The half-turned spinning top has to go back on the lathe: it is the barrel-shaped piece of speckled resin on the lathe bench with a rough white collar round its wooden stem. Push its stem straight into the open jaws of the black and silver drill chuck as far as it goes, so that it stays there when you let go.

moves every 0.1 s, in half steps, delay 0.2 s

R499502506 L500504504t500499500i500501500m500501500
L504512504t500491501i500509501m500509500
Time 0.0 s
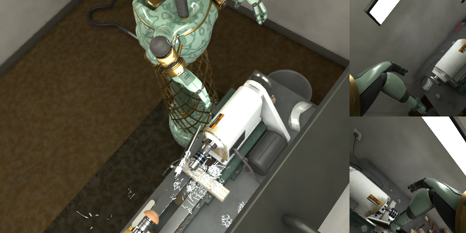C565 R487721363500600500572500430081t513490603i518589604m503590605e462716414 L533716430500600500429500570081t513510603i518411604m503411605e521714483

L512526503498500502500t500489501i500513501m500512500
L524546502496498502500t500485501i500514501m500512500
L534566501496498504500t500488500i500512500m500512500
L540578500496498504500t500488500i500510500m500512500
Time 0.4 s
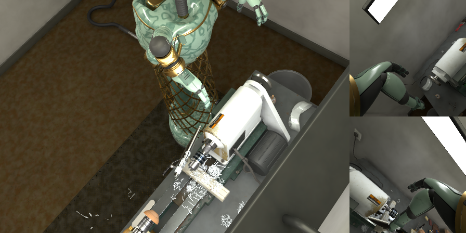C565 R487721363500600500572500430081t513490603i518589604m503590605e462716414 L536721430500600499428500569065t513500605i518423606m504421605e527714489

R500504504 L542588498496498504500t500494500i500503500m500503500
L543590496496498504500t501481498i500512499m500507499e564532524
L543590496496498504500t500497500i500503500m500502500
L541590496494498503500t501484497i500512498m500508499
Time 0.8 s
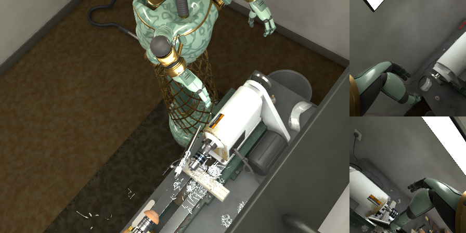C565 R488721363500600500572500430081t513490603i518589604m503590605e462716414 L545739429496600496427500568043t513487605i518433606m504430605e540719497

L541588496494498503500t499507500i500496500m500501500
L543588496496498504500
L543590496496498504500
L543590496496498504500
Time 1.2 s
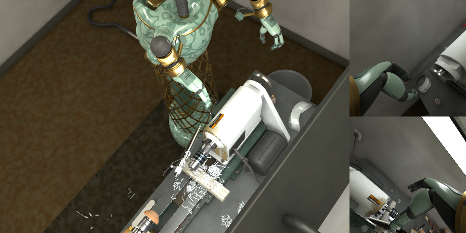C565 R488721363500600500572500430081t513490603i518589604m503590605e462716414 L556762427493599491426501567038t512485604i518435605m504434605e551726501

L543588496494498503500
L536590497493498505500e526532504
L530592501491496507500
L522594506489496507500
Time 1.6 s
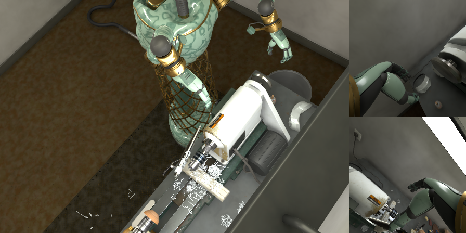C565 R488721363500600500572500430081t513490603i518589604m503590605e462716414 L564779425490599487425501566042t512488604i518433605m504434605e558734503

L515596509487496509500
L511598509487494509500
L509598511487494509500
L509598511487494511500
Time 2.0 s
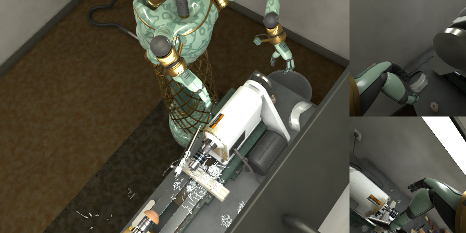C565 R488721363500600500572500430081t513490603i518589604m503590605e462716414 L569803426483596477422501563042t512488604i518433605m504434605e563744505

L509598511485494511500e521574510
L511600511485494511500
L511600511487494509500
L509596511487494509500
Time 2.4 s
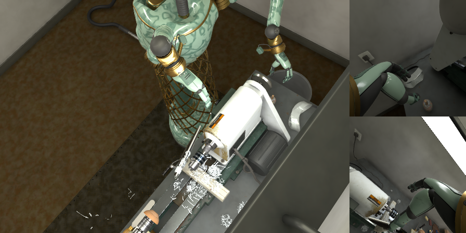C565 R488721363500600500572500430081t513490603i518589604m503590605e462716415 L571825428475591466419500559042t512488604i518433605m504434605e568760507

L505590509487496509500
L505574509489496507500
L503554506493496505500
L500532504
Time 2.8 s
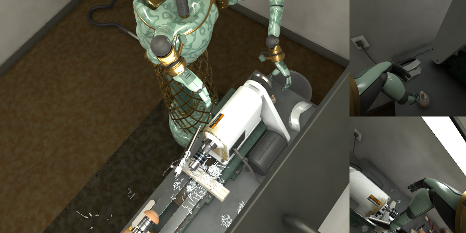C565 R488721363500600500572500430081t513490603i518589604m503590605e462716415 L573843430471585457417500556042t512488604i518433605m504434605e568775508

L498512502498500500500
hold
hold
hold
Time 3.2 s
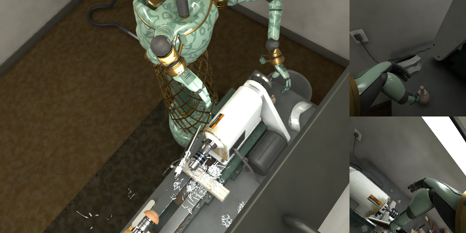C565 R488721363500600500572500430081t513490603i518589604m503590605e462716415 L573845430470585456417500556042t512488604i518433605m504434605e567778508

hold
L496502502
hold
L496502502
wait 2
L496504500t501499500i500501500
L493516493t501495500i500505500m500504500
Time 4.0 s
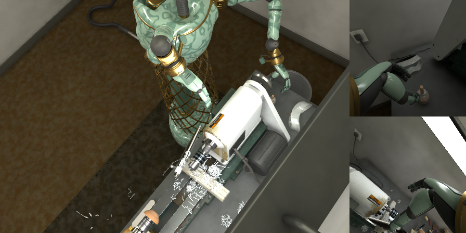C565 R488721363500600500572500430081t513490603i518589604m503590605e462716415 L572845430470585456417500556042t512488604i518433605m504434605e567778508

L487530485
L484538480t500495500i500505500m500504500
L484538480t500496500i500505500m500504500
L485532485t500497500i500505500m500504500
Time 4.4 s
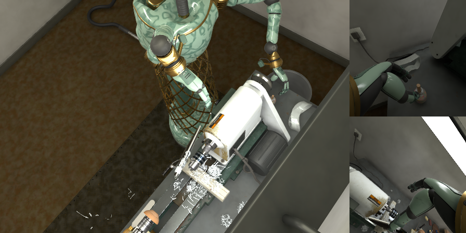C565 R488721363500600500572500430081t513490603i518589604m503590605e462716415 L570851427470585456417500556034t513484604i518438605m504437605e566783504

L491522491t500497500i500505500m500504500
L494510497t500497500i500505500m500504500
Lt500497500i500505500m500504500
Lt500497500i500505500m500504500
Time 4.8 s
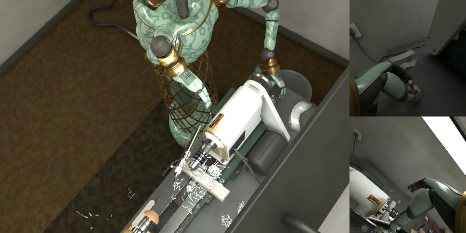C565 R488721363500600500572500430081t513490603i518589604m503590605e462716415 L569856424470585456417500556025t513481604i518444605m504442605e565787501

Lt500496500i500505500m500504500
Li500505500m500504500
Lt499496500i500505500m500504500
Lt499496500i500505500m500504500
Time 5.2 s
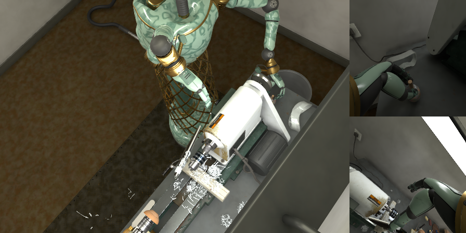C565 R488721363500600500572500430081t513490603i518589604m503590605e462716415 L569856424470585456417500556016t513477604i518450605m504447605e565787501

Lt500496500i500506500m500504500
Lt500496500i500506499m500504500
Lt500496500m500504500
Lt500499500i500502499m500504500
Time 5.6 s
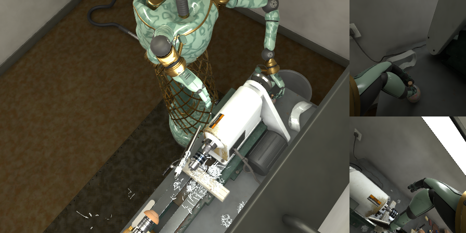C565 R488721363500600500572500430081t513490603i518589604m503590605e462716415 L569856424470585456417500556007t513473604i518455606m504451605e565787501

Lt500501500
L498494500t500496498i500502499m500500499
L498482500t501492498i499504499m500500499
L498470502t501493498
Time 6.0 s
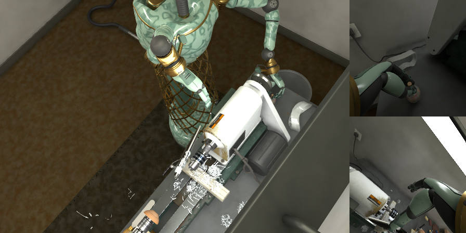C565 R488721363500600500572500430081t513490603i518589604m503590605e462716415 L569855424470585456417500556005t513473604i518457605m504454605e566786501

L498460502m500501499e507472509
L498460502m500503499e507472509
L498468502t500497499i500502499e506476505
L498482500m500502499e502488500
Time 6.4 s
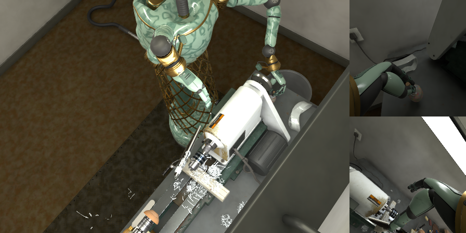C565 R488721363500600500572500430081t513490603i518589604m503590605e462716414 L569847424470585456417500556002t513470604i517458605m504453605e567781503

L498494500e501496494
hold
hold
R496508504504502496500t500501501i500499501m500498500 L498488502
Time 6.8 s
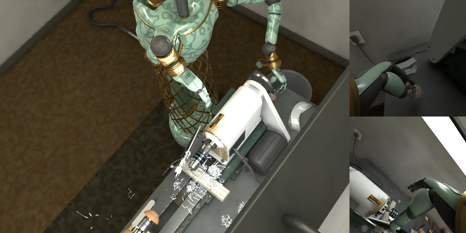C565 R488721363500600500572500430081t513490603i518589604m503590605e462715415 L569844424470585456417500556002t513470604i517459605m503453605e567779504

R496514504511506495500t500510501i500490501m500490500 L498472502498502498500t499496499
R495522506519510492500t500511501i500488501m500488500 L496452504499504494500
R495528508525512488500t500514501i500489500m500488500 L495436506499506492500m500502499
R495530508528512485500t500504501i500501500m500499500 L495422506497508492500i500502499m500503499
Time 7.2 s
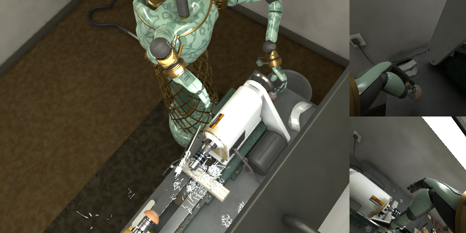C565 R488724364505599511568504427068t513499604i518578606m503580605e462715415 L569836425472585456418503558002t512470604i517459605m503453605e568775505

R497532508530514485500t501517500i500492501m500495500 L496416504497508492500t500495499
R497532510530514485500t500502500i500498500m500499500 L496412504497508490500e494454520
R495534508530514485500t501516499i500487500m500493500 L497412506497508490500t500494499
R495534508529516487500t499496499i500503499m500497500 L497412506497508490500i500503499m501504498
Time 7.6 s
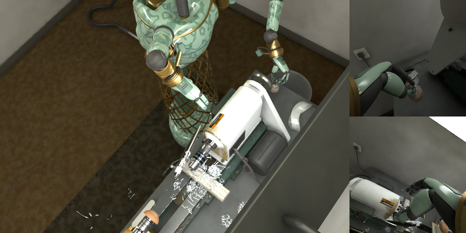C565 R488730366519593531561514422052t513509605i518573606m503576605e462716415 L569817426476586455422510562001t512470604i517459604m503453605e567764511

R497532508529516487500t500504500i500499500m500497500 L496410504497508490500
R497532510530514485500t499492500i500503500 L495410506497510492500t500494498
R495534510530514485500t500495500 L497412506497510492500
R495534510529514487500e505502492 L496412504497508490500e487470515
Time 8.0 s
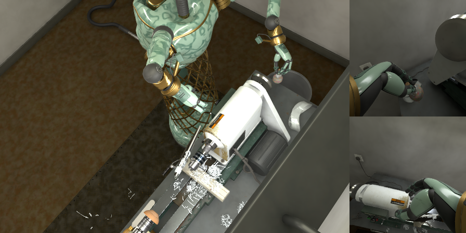C565 R489737368534580549554526420050t513510605i518572606m503572605e461716415 L569797427479587455428517567000t513469604i518460604m504453605e564753516

R497534508529514487500e507502491 L496412504497508490500
R499532508530514485500e503502492 L497412506497508490500
R499530508530514485500 L496412504495508489500
R503526508529514487500 L488418499495508489500
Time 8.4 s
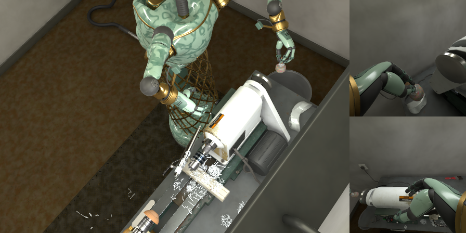C565 R489742370546565560550537421053t513506605i518573606m503572605e462716415 L569779428483587454433523570000t513469604i518460604m504453605e561747520

R509520507529514487500 L483426492497508490500
R516514504530514485500 L470438479497510488500
R520512504530514485500 L457452466495512487500
R518512504529516487500 L446464455495512487500
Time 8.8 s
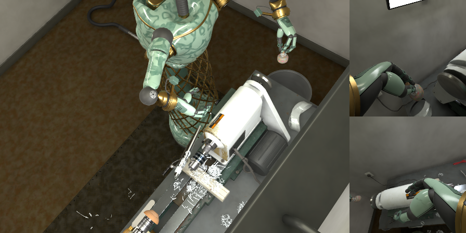C565 R492746371560544567546549426053t513506605i518573606m503572605e461716413 L565762425487587453440531574000t513469604i518460604m504453605e558741518

R518512504529516487500 L437470448495510485500
R520512506530514485500 L433472445493512485500i500501500m500505498
R520510506530514485500e511508493 L433474445493514485500
R520510506529514487500 L435474446493512485500
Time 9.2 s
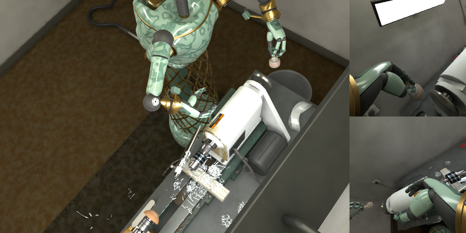C565 R497748372571521567544560434053t513506605i518573606m503572605e461717412 L552755414492587451451539578000t513469604i518460604m504453605e554731508

R521510508529514487500 L435474446493512485500
R521510508530514485500 L435474448495512485500
R521512508530514485500 L437474448495512485500
R521512508529514487500 L435474448493512485500
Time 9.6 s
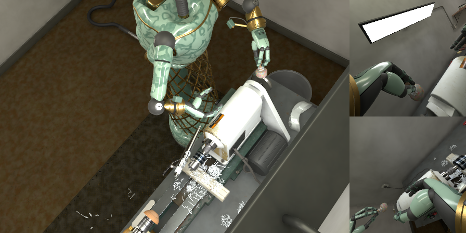C565 R503749373580494560545571446053t513506605i518573606m503572605e463718411 L536748399498586448465548581000t513469604i518460605m504453605e547724496

R523510508527514487500 L437476448493512487500
R523510510527514487500e514504499 L442476452493512487500
R521508510525512488500 L448478459495512487500
R515506508519510490500 L463484470497508492500
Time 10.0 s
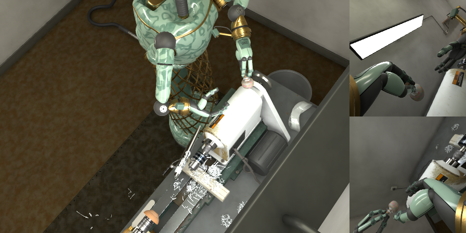C565 R508750373584476549548576456053t513506605i518573606m503572605e464718411 L524743388502584445476553581000t513469604i518460605m504453605e539720484

R509506507513506493500 L476490482496504496500
R505504507506504497500 L487496493496502498500
Lt499495499
Lt499497499i499500500
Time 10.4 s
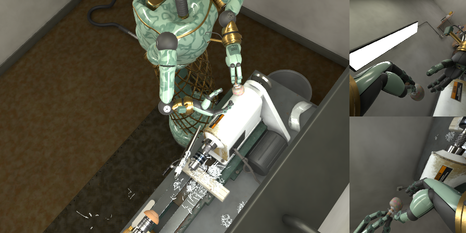C565 R510751373585466541550578461053t513506605i518573606m503572605e465718411 L518740383504583444482556581000t513469604i518460605m504453605e534720478

hold
hold
hold
R497500506 L501502506
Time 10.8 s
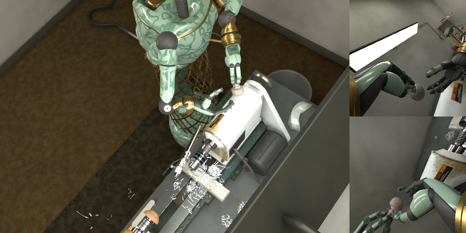C565 R511751374585466541550578461053t513506605i518573606m503572605e465718412 L518740383504582444482556581001t513470604i517459605m504453605e534720478

R499500508
hold
hold
R500502504
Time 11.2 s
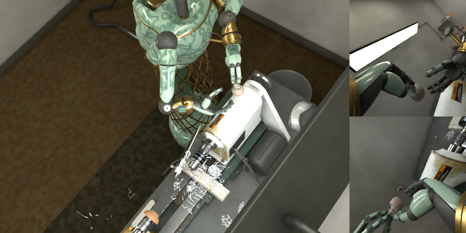C565 R510751374585466541550578461053t513506605i518573606m503572605e465718412 L518740383504582444482556581001t513470604i517459605m504453605e535720479

hold
R501500506500502504500t500504500i500498500m500495500 Lt499495498
R507496511499506512500
R515494515498510516500t500504500m500495500 Li500502499
R523494516499508514500t500504500i500498500m500495500
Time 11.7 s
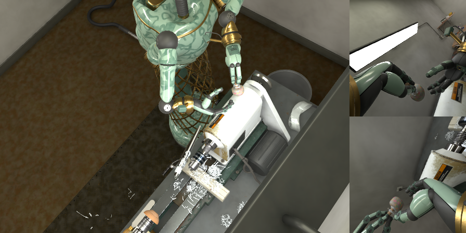C565 R511751374587470539546580460049t513509605i518571606m504569605e466717415 L518740383504583444482556581001t513470604i517459605m504453605e535720479

R527496515499504510500t500504500m500495500
R525498510500502504500t500504500i500497500m500495500 Lt499495499
R517500508t500504500m500495500 Li500500501m500505498
R508502505t500504500i500496500m500495500
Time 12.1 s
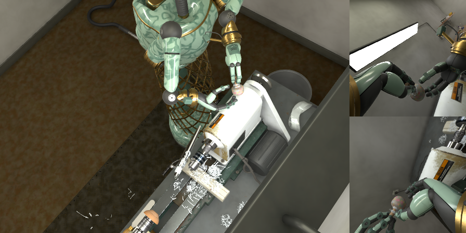C565 R516750377591477535538582458042t513512605i518570606m504564605e469717422 L518740383504582443482556581000t513470604i517460604m504453605e535720478

Rt500504500i500495500m500495500
Rt500504500i500494500m500495500
Rt500505500i500493500m500495500 Lt499496499m500504498
Rt500505500i500492500m500495500
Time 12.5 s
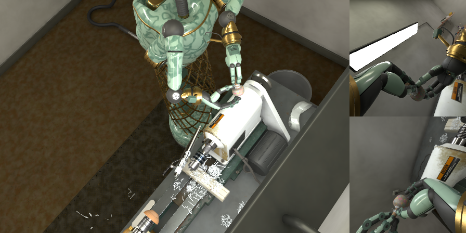C565 R518750377591476535538582458031t513517605i518564606m504557605e470717422 L518740383504582444482556581001t513470604i517459605m503454605e534720478

Rt499505500i500492500m500499500
Rt499500499i500492499m500500499
Ri500492499
Rt500506499i500496499m500496499
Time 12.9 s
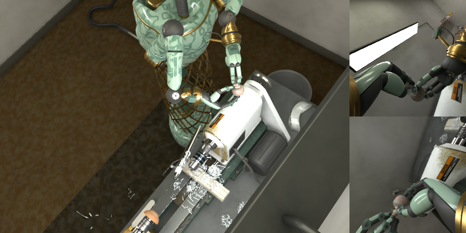C565 R518750377591476535538582458024t513519605i518556606m504557606e470717422 L518740383504582444482556581001t513470604i517459605m503454605e534720478

Rt501512498i500495498m500495499
Rt501514498i500494498m500495499 Lt498495498
Ri500493498 Lt499496499m500503499
Lt500499500m500501500
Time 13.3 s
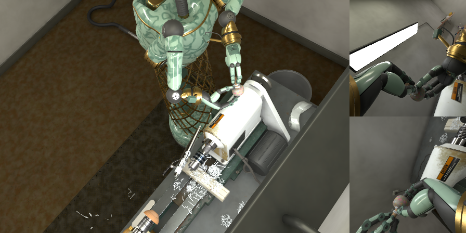C565 R518750377591476535538582458023t513520605i518555606m503555606e470717422 L518740383504582444482556581001t513470604i517459605m503454605e534720478

Rm500495498 Lt500501500i500499500m500499500
Rt501511497i499492498 Lt500503500i500497500m500498500
Lt500504500i500496500m500496500
Lt500505500i500494500m500495500
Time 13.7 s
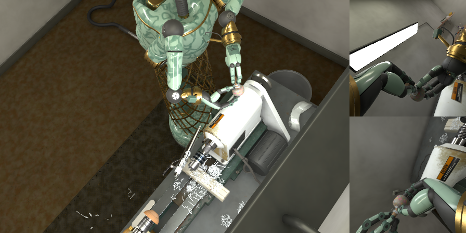C565 R518750377591476535538582458022t513520605i518555606m503555605e470717422 L518740383504582444482556581003t513471604i517459605m503452605e534720478

Lt500512500i500484500m500488500
Lt500508500i500481500
Li500486500
Li500494500m501497500
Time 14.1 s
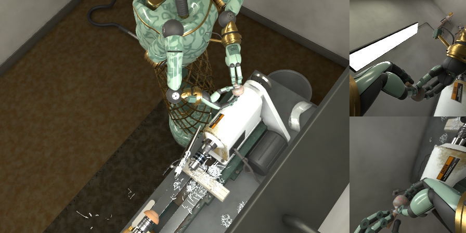C565 R518750377591476535538582458022t513520605i518555606m503555605e470717422 L518740383504582444482556581024t512480604i517445605m503442605e534720478

hold
hold
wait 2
L501496508
R500504502 L508478523
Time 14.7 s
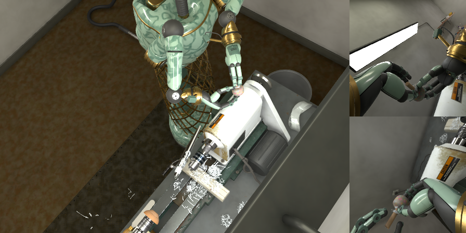C565 R518750377591476535538582458022t513520605i518555606m503555605e470717422 L518740383504582444482556581030t512482604i517439605m504439605e534720478

R498504500 L514458538
R489504493496502504500e505504492 L518450544
R475502486491504509500e501504492 L516454540
R454498474487506515500e491498491 L508474523
